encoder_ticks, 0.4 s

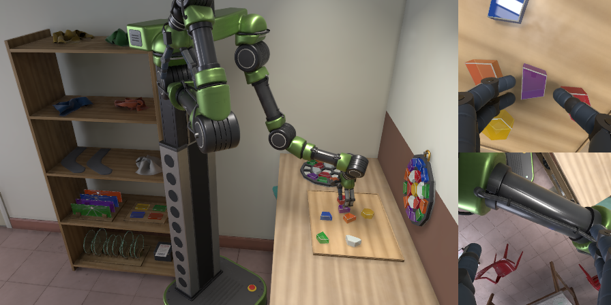R joints 29 79 129 20 115 -14, 232 -345 1566, 0 0 -100, 100 0 0, 126, tips 0 -75 146, 12 74 147, -12 74 147. L joints 10 18 67 -32 -108 -56, 510 353 864, 0 0 -100, -74 67 0, 45, tips 0 31 145, 12 -31 146, -12 -31 146. Torso joints 763. Base. Camera 981 -1061 1855, -56 69 -46, 78 62 -2
2383,2943,3513,2280,3355,1884,126,0,-75,146,12,74,147,-12,74,147,2164,2251,2805,1683,815,1411,45,0,31,145,12,-31,146,-12,-31,146,763,0,0,2048

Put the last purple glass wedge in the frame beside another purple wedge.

2383,2943,3513,2280,3355,1884,126,0,-75,146,12,74,147,-12,74,147,2164,2268,2734,1692,861,1441,39,0,27,145,12,-27,146,-12,-27,146,763,0,0,2048
